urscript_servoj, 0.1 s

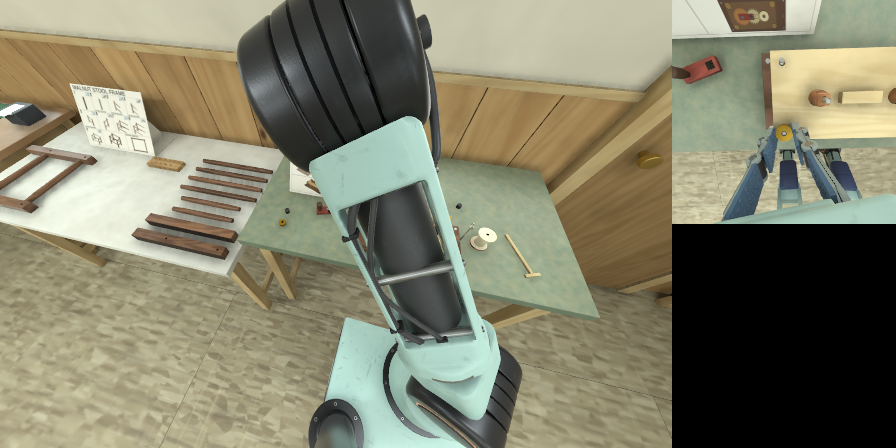R joints -68 35 -54 124 43 42 149, 395 153 107, 1 1 -100, 27 -96 0, 26. Torso joints 387. Base. Camera -11 155 692, 55 16 -82, 27 -96 0
servoj([-1.1900, 0.6021, -0.9493, 2.1614, 0.7578, 0.7387, 2.5977])
rq_move(206)
set_torso([0.387])
set_base([0.000, 0.000, 0.0000])

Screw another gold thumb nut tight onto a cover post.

servoj([-1.1914, 0.6031, -0.9508, 2.1611, 0.7582, 0.7396, 2.6040])
rq_move(186)
set_base([0.000, 0.000, -0.0001])
